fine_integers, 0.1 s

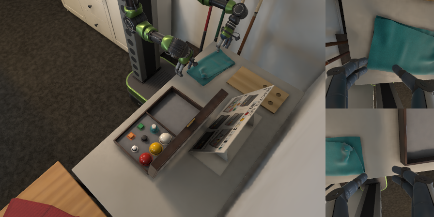R 456 -202 122, 0 0 -100, -7 -100 0, 54, tips 0 -36 145, 12 35 146, -12 35 146. L 492 127 69, -1 -11 -99, -8 -99 11, 54, tips 0 37 145, 12 -35 146, -12 -35 147. Base. Camera 946 -882 1120, -36 36 -86, 74 68 -3
45605,-20247,12169,-31374,1044,37,5430,0,-3648,14517,1152,3512,14646,-1151,3472,14647,49159,12672,6939,30323,-1184,-70,5438,0,3652,14531,1152,-3486,14649,-1151,-3505,14688,0,0,0

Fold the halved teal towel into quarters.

47684,-17567,11307,-31352,-1558,55,3157,0,-2448,14517,1152,2312,14646,-1152,2272,14647,49176,12618,6876,30324,-1187,-71,5442,0,3625,14528,1152,-3508,14653,-1151,-3598,14657,-2,8,0
